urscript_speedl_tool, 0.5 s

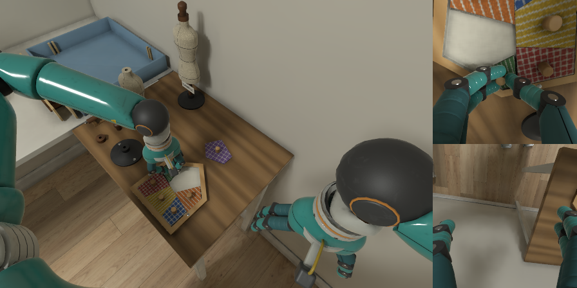R 143 412 88, 0 100 0, -85 0 53, 126, tips 0 -75 146, 12 74 147, -12 74 147. L -126 586 322, -1 100 5, -89 1 -45, 1, tips 0 8 146, 12 -7 146, -12 -13 147. Base. Camera 1418, 1 82 57, 100 -2 0

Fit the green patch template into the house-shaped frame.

speedl(in_tool([0.000, 0.000, 0.000, 0.00, 0.00, 0.00]), a=5) # right
rq_move(0) # right
set_thumb([0.000, 0.000, 0.000]) # right
set_index([0.000, 0.000, 0.000]) # right
set_middle([0.000, 0.000, 0.000]) # right
speedl(in_tool([-0.006, 0.006, 0.004, 0.00, 0.00, 0.00]), a=5) # left
rq_move(254) # left
set_thumb([0.000, 0.002, 0.001]) # left
set_index([0.000, 0.003, 0.000]) # left
set_middle([0.000, -0.006, 0.003]) # left
set_base([0.000, 0.000, 0.000])
